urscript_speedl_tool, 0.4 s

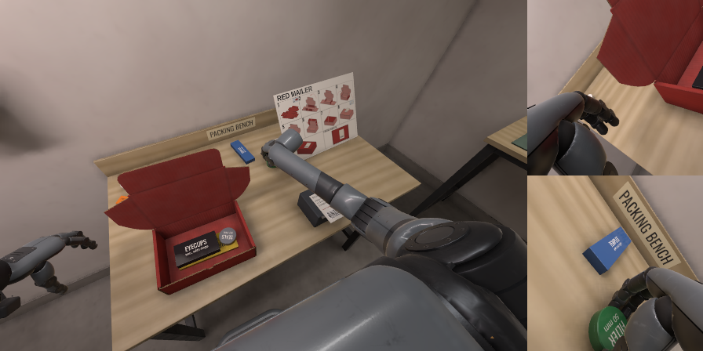R 39 634 617, 16 98 14, -63 -1 77, 48, tips 16 13 124, 26 78 125, 6 79 125, -15 72 121. L -447 501 142, -1 100 0, -3 0 -100, 82, tips 16 2 123, 28 -95 125, 6 -96 125, -17 -96 121. Base. Head -24 50. Camera 653, 0 77 64, 100 0 0

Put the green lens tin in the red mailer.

speedl(in_tool([-0.012, 0.001, -0.051, 0.00, 0.00, 0.00]), a=5) # right
rq_move(167) # right
set_thumb([0.000, 0.000, 0.000]) # right
set_index([0.000, 0.000, 0.000]) # right
set_middle([0.000, 0.000, 0.000]) # right
set_ring([0.000, 0.000, 0.000]) # right
speedl(in_tool([0.000, 0.000, 0.000, 0.00, 0.00, 0.00]), a=5) # left
rq_move(38) # left
set_thumb([0.000, 0.000, 0.000]) # left
set_index([0.000, 0.000, 0.000]) # left
set_middle([0.000, 0.000, 0.000]) # left
set_ring([0.000, 0.000, 0.000]) # left
set_base([0.000, 0.000, 0.000])
set_head([0.00, 0.00])
